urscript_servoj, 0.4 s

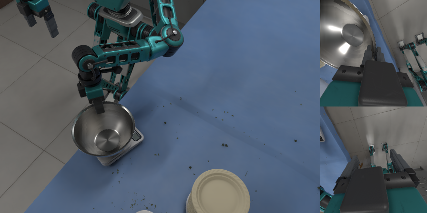R joints 108 7 -89 77 -73 97 -108, 448 29 1015, 0 0 -100, 0 -100 0, 94. L joints 66 43 -54 82 61 -104 -12, 542 316 867, 9 11 -99, -63 -76 -14, 15. Torso joints 118. Camera 901 769 1657, -49 -29 -82, -52 85 1
servoj([1.8863, 0.1187, -1.5467, 1.3499, -1.2765, 1.6962, -1.8874]) # right
rq_move(0) # right
servoj([1.1545, 0.7528, -0.9458, 1.4237, 1.0706, -1.8121, -0.2038]) # left
rq_move(214) # left
set_torso([0.118])

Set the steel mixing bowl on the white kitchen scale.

servoj([1.8864, 0.1194, -1.5466, 1.3514, -1.2766, 1.6960, -1.8867]) # right
servoj([1.1251, 0.7541, -0.9533, 1.4266, 1.0535, -1.7791, -0.1995]) # left
rq_move(255) # left
